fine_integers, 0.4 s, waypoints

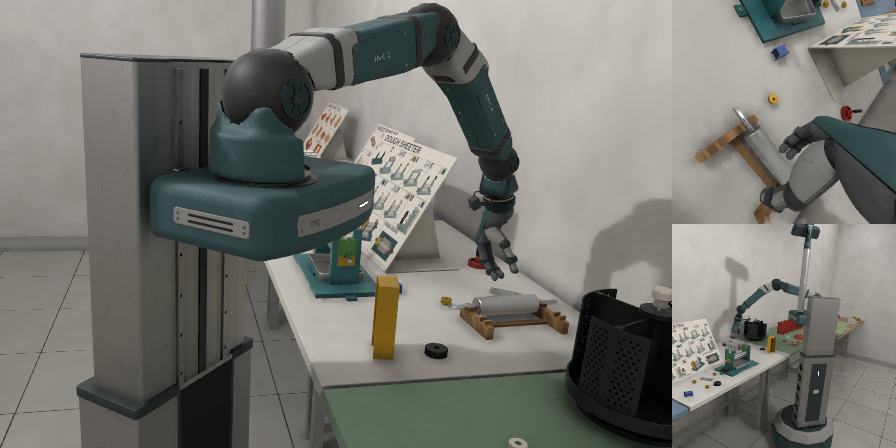R 258 612 966, 54 -15 -83, -60 62 -50, 55, tips 15 12 124, 21 81 125, 4 82 125. Base. Camera 519 -678 1389, -44 86 -26, 88 47 6
25833,61181,96577,-10806,24053,-5189,5456,1472,1194,12383,2103,8135,12515,444,8165,12496,0,0,0

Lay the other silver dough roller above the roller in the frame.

26428,63876,92552,-10842,23974,-5012,5437,1476,1186,12383,2101,8172,12513,446,8169,12491,-10,1,3
